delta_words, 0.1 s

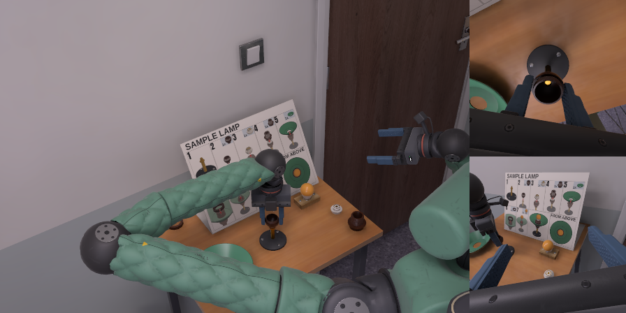R 341 946 1236, -85 29 44, 44 -9 89, 110. L 30 1131 1147, 0 100 -1, 100 0 -7, 41. Camera 1220, -4 61 79, 100 7 0

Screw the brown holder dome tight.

R right 0 tipaway 0 L left 1 down 1 away 2 cw 28 close 10
